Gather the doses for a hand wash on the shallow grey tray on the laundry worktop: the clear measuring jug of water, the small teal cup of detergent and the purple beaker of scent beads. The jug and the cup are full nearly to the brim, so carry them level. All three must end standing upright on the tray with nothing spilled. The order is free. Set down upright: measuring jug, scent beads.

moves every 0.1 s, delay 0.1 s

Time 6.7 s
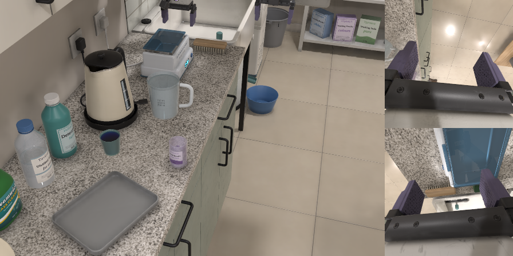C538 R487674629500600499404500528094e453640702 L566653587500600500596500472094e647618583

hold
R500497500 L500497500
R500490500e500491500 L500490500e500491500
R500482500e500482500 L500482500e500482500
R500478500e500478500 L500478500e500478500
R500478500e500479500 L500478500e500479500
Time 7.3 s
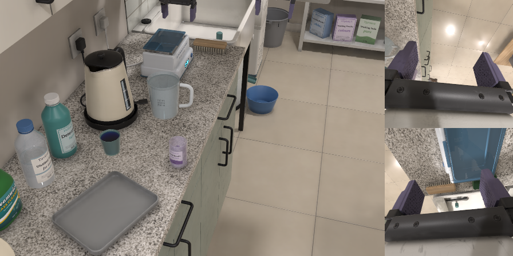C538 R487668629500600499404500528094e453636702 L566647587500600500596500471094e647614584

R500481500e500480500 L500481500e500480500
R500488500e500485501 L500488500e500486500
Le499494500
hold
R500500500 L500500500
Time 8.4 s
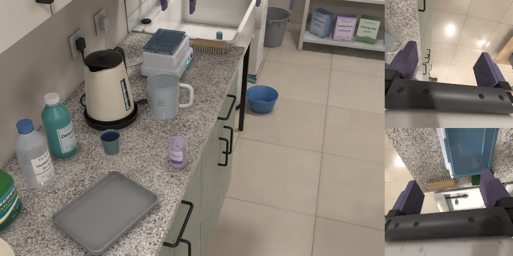C538 R487662627500600499404500528094e453627701 L565641585500600500596500471094e647605582

B543500499
B552500499
B558500499
B562500500
B564500499
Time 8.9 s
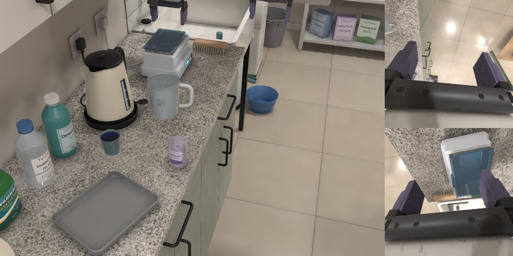C538 R479661601500600499404500528094e446627678 L557641559500600500596500471094e639605558

B564500499
B562500499
B558500500
B551500500
B543500499
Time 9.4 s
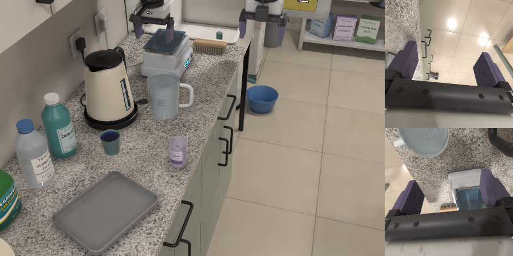C538 R469661568500600499404500528094e436627645 L547640526500600500596500471094e629605525

B533501499
B522501500
B510499500
hold
hold
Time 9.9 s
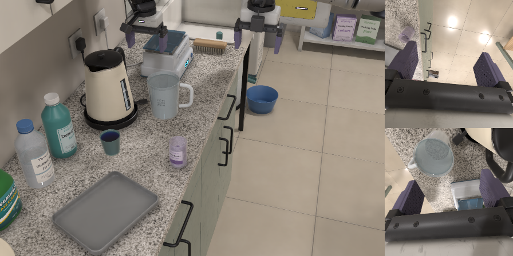C538 R465661556500600499404500529094e431627630 L543640514500600500596500471094e624605510

hold
hold
hold
hold
hold
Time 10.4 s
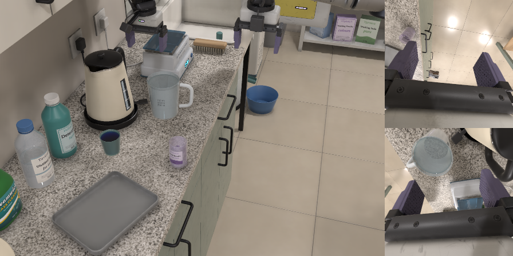C538 R465661557500600499404500529094e431627630 L543641514500600500596500471094e624605510

hold
hold
R502502495 L498504503503498502466
R504506488 L495509506506495504500
R507511478 L491517511511490506500
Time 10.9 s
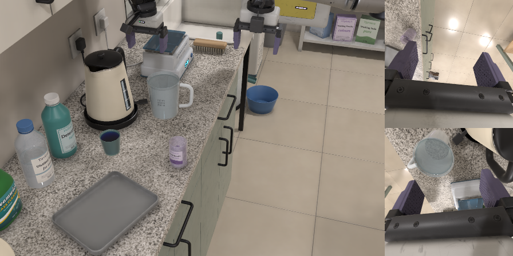C538 R465662555500600499404500529094e431627629 L543642515498600503596503473094e624606510

R510515469 L487525516516487509500
R513518463 L484530519520484512500
R514519459 L482531520522483513500
R514519458 L482531520522482513500
R514520458500500500500 L481531520522482513500
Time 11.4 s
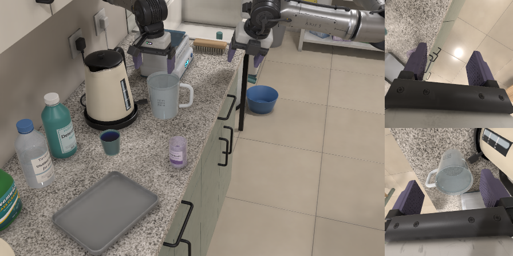C538 R472671536500600500404500529094e434631611 L534656524474591531596526505062e627623507

R514520458 L481531520522482514500e511548503
R514520458 L481530520523482514500e511549506
R514520458 L482528519523482514500e511549509
R514520458 L482526518522482513500
R514519458e523506464 L482523517522482513500
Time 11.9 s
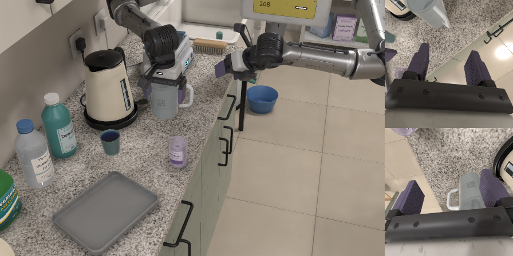C538 R480682513500600500404500529094e444637589 L524673535439562549578537550060e633650510

R514519458e526505463 L482523517522482514500
R513518461 L482522517522482514500
R511517466 L483521516522481513500
R507512475 L483521515522481513500
R505507484 L483521515522482514500
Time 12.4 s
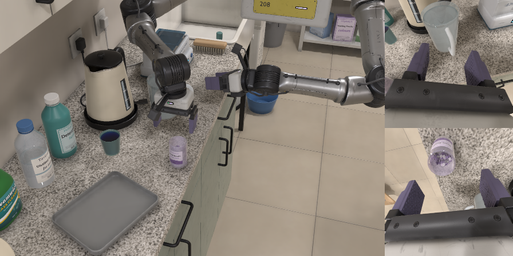C538 R488692493500600500404500529094e458641570 L514685543412524541546525585060e636676521

R502502493 L484520514520483513500
L486518513518485511500
L490512509514489508500
R499500500 L494509505509493505500
L497504501
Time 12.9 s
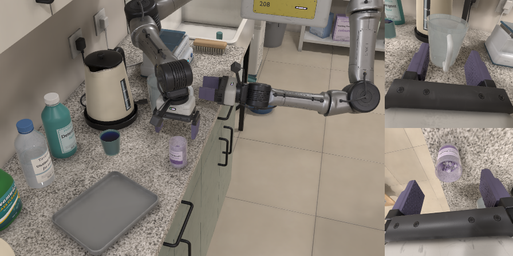C538 R489693490500600500404500529094e462642567 L506694549402495519519501598060e634700542

hold
L500500499500499500500
hold
hold
R500504501 L494501502
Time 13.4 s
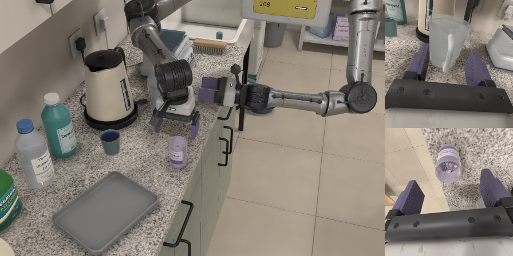C538 R489693490500600500404500529094e462642567 L506694550402493517517500599060e633703546

R500510501 L486502504500499500476
R500520501 L475504507500497500500
R500527501 L467505508500497500500
R500527501 L470503507
R500523501 L477502505
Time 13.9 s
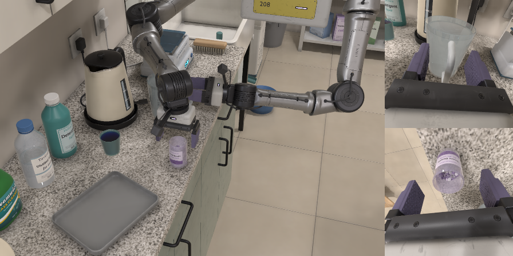C538 R489702490500600500404500529094e463646567 L494696552401493514514500599057e623702547

R500518500 L485501502
R500512500 L490500501
R500506500
hold
hold
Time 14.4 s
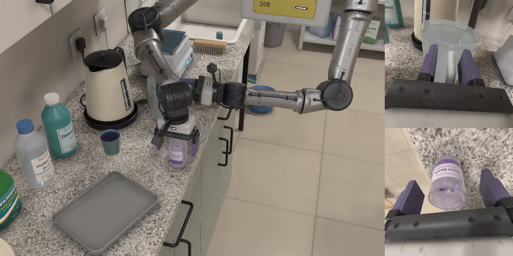C538 R489710491500600500404500529094e464650568 L488696553401493513514500599036e615703550

R501499500500500500460 L500500500500500500464
R500499500500500500460
R500500500500500500460
R500500500500500500460
R500500500500500500465
